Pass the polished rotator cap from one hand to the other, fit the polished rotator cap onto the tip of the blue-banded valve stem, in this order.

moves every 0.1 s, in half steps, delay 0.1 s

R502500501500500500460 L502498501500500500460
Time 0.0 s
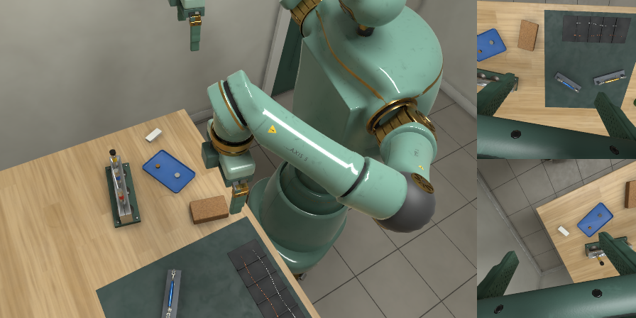C554 R482645452501600501534501406110e503607519 L508650348500600500534500406110e573615325

R501502496500502500460 L499502502504496501460
R500508492499506498460 L497506503507488504460
R499516483499512498467 L492512506515478506464
R499524475499516498500 L489514509521470508500
R499532466497520495500 L486520513526462512500
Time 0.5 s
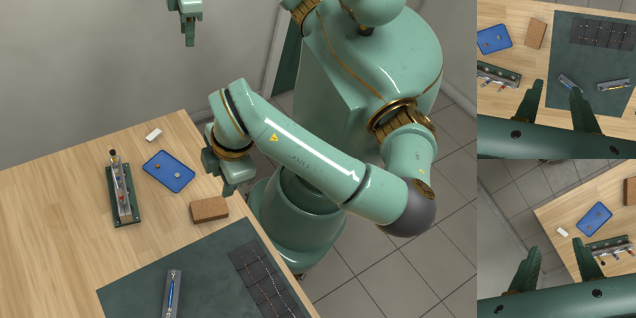C554 R482649449502600500526499404044e501609516 L506652349496599510548511413034e575618322

R499538460498524493500 L483524514530456513500
R498542458498526493500 L482526513533452514500
R498544458495526494500 L480524513535452514500
R498544458495528494500 L480524513537454515500
R498546458496528493500 L479524515538456513500
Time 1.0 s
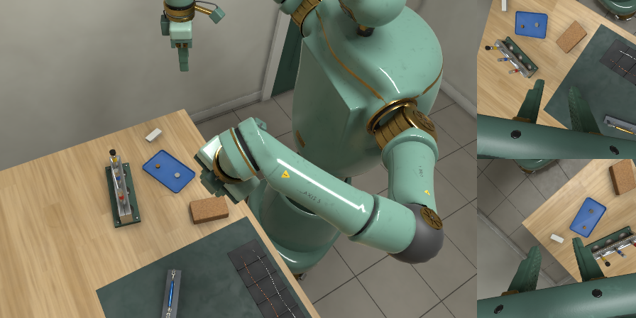C554 R481660438508600497503496400044e496616508 L501659353475591532575540447034e582628316

R497546460496528493500 L480524513536458512500
R497546460497526495500 L478524512536460512500
R498548462497526495500 L480524513538462511500
R498548462496526493500 L480524511539464509500
R498548464496528493500 L481522509537464509500
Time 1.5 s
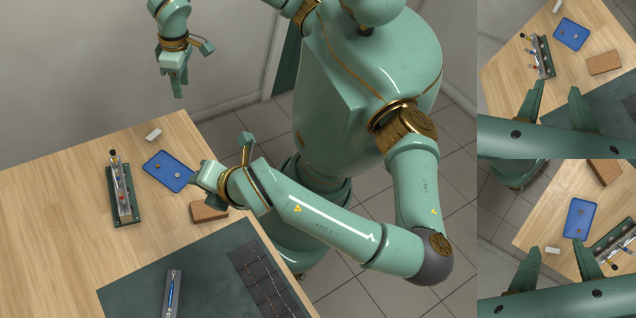C554 R480673427513599492477495403044e492626501 L495666356452574547582557494034e590638311

R498550464495528494500 L480522511537464509500
R497550466495526494500 L481522509539466509500
R497550468497526495500 L481522509539468509500
R497552468497528495500 L481522509540468507500
R498554470495528494500 L481522507540470507500
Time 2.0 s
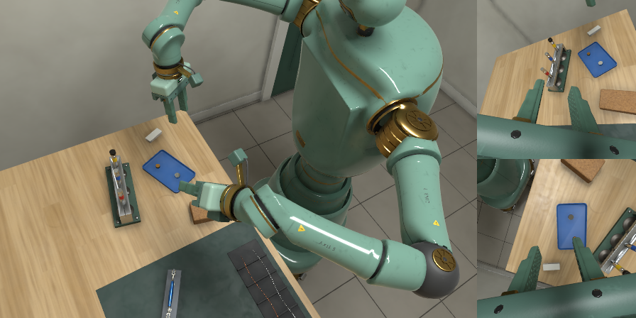C554 R479687417515598486453494412044e490636495 L489672358432552551573557539034e596646309

R498554472496528493500 L483522508540472507500
R497554474496526493500 L483524508540474505500
R498556477497526495500 L482524505540474505500
R498556477497528495500 L481522507540476507500
R500556479495528494500 L483522508540476507500
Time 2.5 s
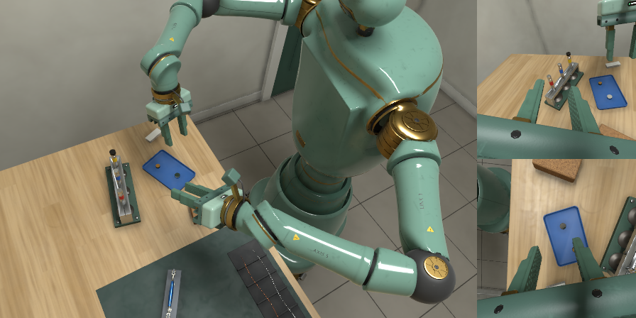C554 R478704410517596478430496429044e489648491 L484679360416528547554537575034e597652309

R499558483495528494500 L484522506540478507500
R498558487498526493500 L482520505540478507500e472492504
R499558489498526493500 L483524501540478507500
R499554489497526495500 L485520502537482509500
R500546494497522497500 L489518503531484507500
